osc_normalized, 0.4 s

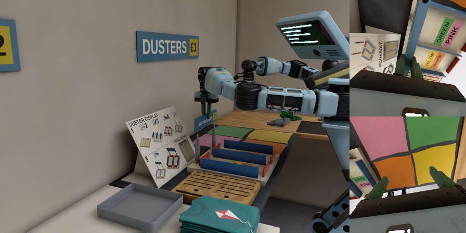R 546 -291 252, 0 1 -100, 0 -100 -1, 110. L 634 153 232, 1 -1 -100, -100 -1 -1, 15. Base. Camera 80 1514 551, 46 -86 -21, -88 -47 -1

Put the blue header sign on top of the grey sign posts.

[0.000, 0.000, 0.000, 0.000, 0.000, 0.000, -1.00, 0.006, -0.012, -0.045, 0.007, 0.004, -0.010, 1.00, 0.000, 0.000, 0.000]
